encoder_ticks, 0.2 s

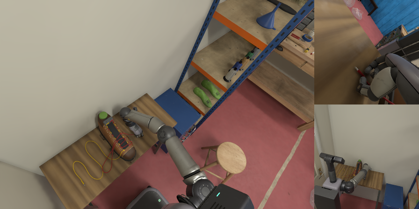R joints 90 20 46 42 130 99 6, 510 -223 -2, -1 0 -100, -99 -10 1, 5, tips 15 27 90, 15 52 92, 6 37 62, -8 33 56. Torso joints 784. Base. Camera 251 88 1043, 27 -46 -84, -68 -71 17
3069,2277,2576,2523,3522,3179,2118,5,15,27,90,15,52,92,6,37,62,-8,33,56,784,0,0,2048

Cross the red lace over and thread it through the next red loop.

3068,2276,2576,2522,3521,3178,2117,1,15,31,90,16,48,92,6,37,62,-8,33,55,784,0,0,2048
